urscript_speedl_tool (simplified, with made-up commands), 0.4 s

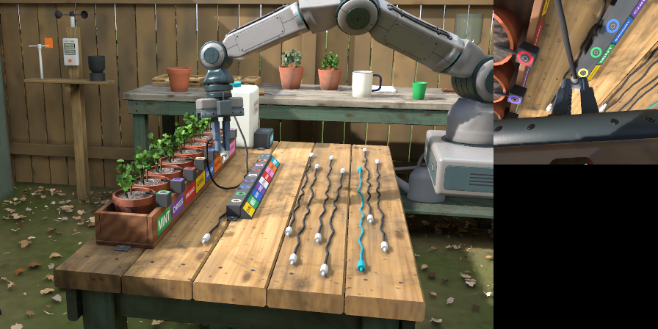R -59 326 1440, 7 98 -17, 93 0 36, 11. Base. Camera 487, 0 25 97, 100 -1 0

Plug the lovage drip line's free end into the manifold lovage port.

speedl(in_tool([0.077, 0.097, -0.024, -0.04, 0.48, -0.51]), a=5)
rq_move(255)
set_base([0.000, 0.000, 0.000])
